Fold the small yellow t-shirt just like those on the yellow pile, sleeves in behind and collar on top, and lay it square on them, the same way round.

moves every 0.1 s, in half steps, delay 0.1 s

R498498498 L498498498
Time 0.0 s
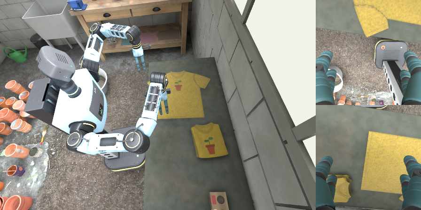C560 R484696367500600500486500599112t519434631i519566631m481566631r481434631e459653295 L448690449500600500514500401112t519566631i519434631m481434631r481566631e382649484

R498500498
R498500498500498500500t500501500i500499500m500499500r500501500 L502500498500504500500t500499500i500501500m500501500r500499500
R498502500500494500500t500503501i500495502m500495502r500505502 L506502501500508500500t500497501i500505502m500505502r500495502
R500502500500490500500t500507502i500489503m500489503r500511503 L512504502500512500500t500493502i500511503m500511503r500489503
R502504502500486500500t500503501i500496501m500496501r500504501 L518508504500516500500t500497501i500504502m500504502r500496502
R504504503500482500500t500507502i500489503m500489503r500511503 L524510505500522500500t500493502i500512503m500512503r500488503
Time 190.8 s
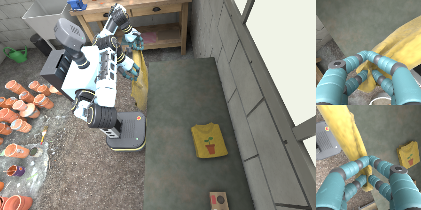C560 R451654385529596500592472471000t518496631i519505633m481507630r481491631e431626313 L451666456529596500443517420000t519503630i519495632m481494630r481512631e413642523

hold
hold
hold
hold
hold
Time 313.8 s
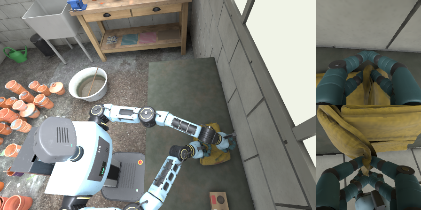C560 R543718304572565525480485597002t519489629i519508629m481505628r481494628e457673227 L575718308569572498503495400000t519504631i519495632m481493629r481510630e465680335

hold
hold
hold
hold
hold
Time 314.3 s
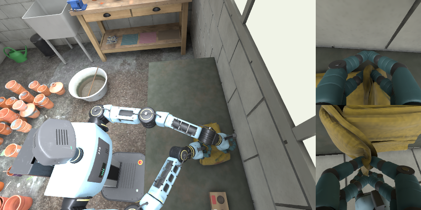C560 R542718303572565526480484597002t519489629i519508629m481505628r481494628e457673227 L575718307569572499503495400000t519504631i519495632m481493629r481510630e465680336

hold
hold
hold
B499503500
B497513500
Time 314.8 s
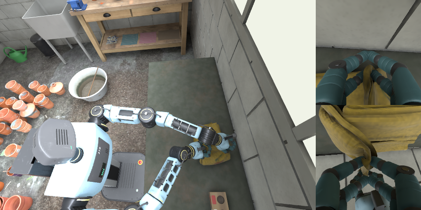C560 R542718303572565526480484597002t519489629i519508629m481505628r481494628e457673228 L575718307569572499503495400000t519504631i519495632m481493629r481510630e465680336

B494528500
B491542501
B489549501
B490547501
B492536500
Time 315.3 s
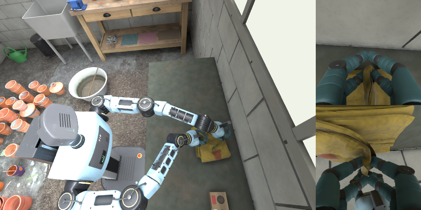C560 R539718325572565526479485597002t519489629i519508629m481505628r481494628e454673249 L572718329569572498503494400000t519504631i519495632m481493629r481510630e462680357

B496519500
hold
hold
hold
hold
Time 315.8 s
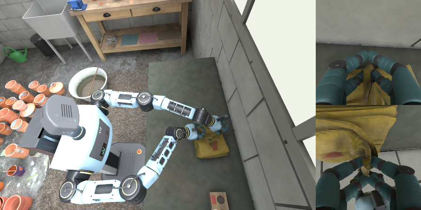C560 R539718327572565526480484597002t519489629i519508629m481505628r481494628e453673253 L571718331569572499503495400000t519504631i519495632m481493629r481510630e461680361

hold
hold
hold
hold
R496500499 L494500501
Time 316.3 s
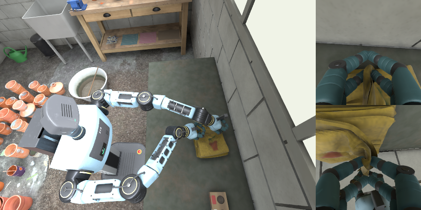C560 R539718329572565526479484597002t519489629i519508629m481505628r481494628e453673253 L571718333569572499503495400000t519504631i519495632m481493629r481510630e461680362

R496504501 L494504503
R495510505 L491510505502500500500
R495514505 L491514505
R493516507498500500500 L489516507504500501500
R493518507 L489518507504500499500
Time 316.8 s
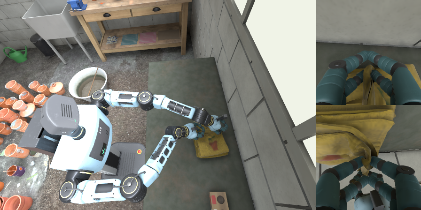C560 R538720330572565526479485597002t519489629i519508629m481505628r481494628e454675254 L571721333569572500503496400000t519504631i519495632m481493629r481510630e461681363

R493518507 L489518507504500499500
R493518507 L491518507504500499500
R493518507 L491518507504500501500
R493518507 L491516505
R495514505 L491514505502500500500
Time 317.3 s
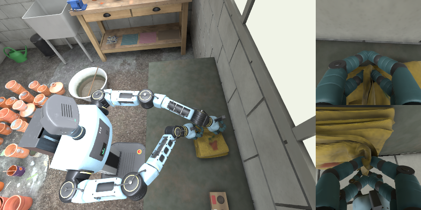C560 R537725332572565525479485597002t519489629i519508629m481505628r481494628e454677256 L570725335569572502503499400000t519504631i519495632m481493629r481510630e462682367

R496508503498500500500 L494510503502500500500
R496504501
hold
hold
hold
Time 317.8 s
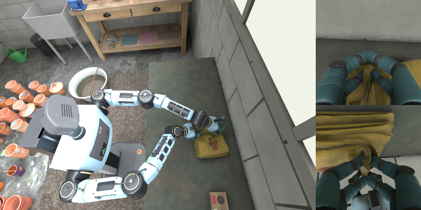C560 R537726332572565525479486597002t519489629i519508629m481505628r481494628e454677257 L570726335569572502503500400000t519504631i519495632m481493629r481510630e462683367

L496498501
hold
R498498502 L496498503
R497498504 L495498505
R497498508 L495498509502500500500
R494498511 L492498511
R494498511 L492498511504500499500
R497498510i500485493r500513494 L494498511i500542463
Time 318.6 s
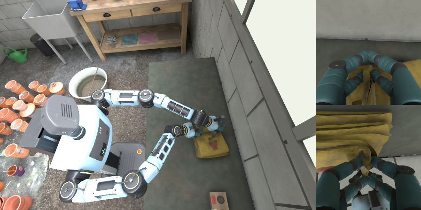C560 R537726334572565525479486597002t519489629i519508629m481505628r481494628e454677258 L569726337569572503503501400000t519504631i519495632m481493629r481510630e462683369

R497498508t500510496m500488494r500512494 L495498509t500479486i500534474m500528482r500468479
R497498506t500508497i500488494m500490495r500510495 L495498507t500495496i500513491m500511496r500486494
R495498507t500506498i500491496m500493497r500507497 L495498507502500500500t500507500i500495498m500497502r500501500
R495498507i500492497m500494498r500506498 L495498507t500508500i500492499m500494502r500503501
R495498509t500503499i500495498m500497499r500502499 L493498509t500508501i500491500m500492502r500505501
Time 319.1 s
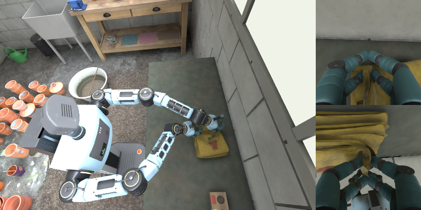C560 R537726336572565525479486597003t519489629i519508629m481506629r481494628e454678260 L569726339570572504504503400000t519507630i519493631m481491630r481511631e462683371

R497498510t500498500i500503500m500505501r500495501 L493498509502500500500t500507500i500492500m500491501r500506500
R497498510t500494501i500508501m500511502r500490502 L494496511t500506500i500494500r500508500
R497498510t500492502i500511502m500512502r500488502 L495496509502500500500t500505500i500494500m500495500r500508500
R495498509t500491502i500511502m500511502r500490502 L495498509502500500500t500505500i500495500m500497500r500507500
R495496509t500493501i500508501m500508501r500492501 L493498509t500506500i500494500m500496500r500505500
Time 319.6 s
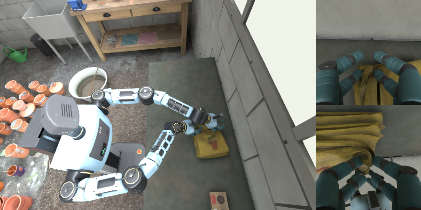C560 R536726338572565525479486597017t519483631i519516631m481515631r481485630e453678263 L569726341569572505504504400018t519517631i519483631m481481631r481519631e462682373

R495496509i500505500m500506500r500494500 L494498511504500501500
R497496510t500496500i500505500m500506500r500494500 L494496511t500505500i500494500m500495500r500504500
R497498510r500495500 L495498509r500503500
R497498508t500495500i500505500m500505500r500494500 L495498507502500498500t500505500i500494500m500494500r500505500
R495498507i500504500m500504500 L495498509
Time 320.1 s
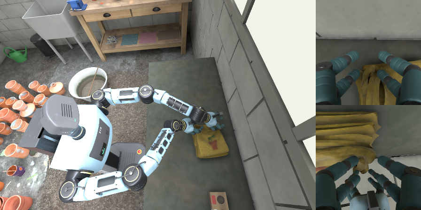C560 R536726341572565525479486597032t519476632i519524631m481524631r481476631e453679265 L568726344569572506503506400032t519524631i519476631m481476631r481525631e462682375

R495498507t500496500i500505500m500505500r500495500 L495498509502500500500t500504500i500496500m500495500r500504500
R495498507i500503500r500497500 L495496509502500500500
R497496508 L495496505t500502500i500498500r500502500
R497490504i500501500 L496490503
R496482503502500498500t500498500i500502500m500501500r500499500 L496482503t500501500i500498500m500499500r500502500
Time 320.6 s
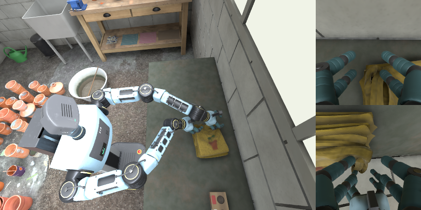C560 R536725343572565525479486597041t519471632i519529631m481529631r481471631e453679267 L568726346569572507503507400041t519529631i519471631m481471631r481529631e461682377

R496470501m500501500 L495470505498500500500r500501500
R496460503m500502500r500498500 L495460505t500501500m500498500r500502500
R497456504502500500500 L495454507496500499500i500499500
R495456505i500501500e497480508 L495454507496500499500t500502500i500499500e497478504
R497462504502500500500e497480510 L495460505t500501500
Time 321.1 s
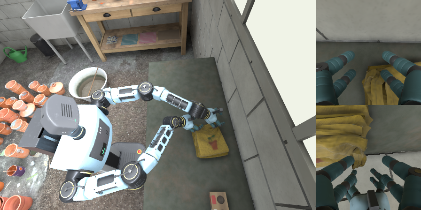C560 R536719344572565525479485597044t519470632i519530631m481530631r481470631e452676267 L568719347569572506503505400044t519530631i519470631m481469631r481530631e461679379

R496468503 L496468503498500500500
L496480501
R496490499
hold
R498498498
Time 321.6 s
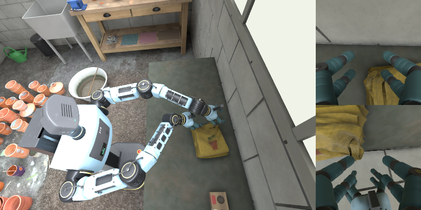C560 R535714345572565526479484597045t519470632i519531631m481531631r481469631e452673267 L568714348569572505503504400045t519531631i519469631m481469631r481531631e461676380

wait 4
L498500498
hold
hold
hold
R495498489500498500500 L494498497t500501500i500499500m500499500r500501500
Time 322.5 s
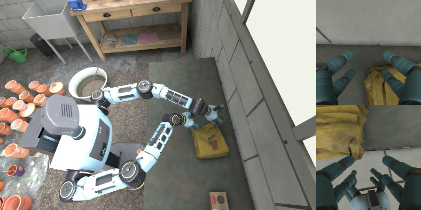C560 R535714344572565526479484597045t519470632i519531631m481531631r481469631e452673267 L568714348569572505503504400045t519531631i519469631m481469631r481531631e461677379

R495498479 L495498495t500503500i500497500m500497500r500503500
R495496459500494500500 L493498491502500500500
R494496441498492502500 L494500487t500505500i500494500m500495500r500505500
R491494418498488502500 L492502485504500501500
R489494404496486501500 L490506485t500505500i500494500m500494500r500506500
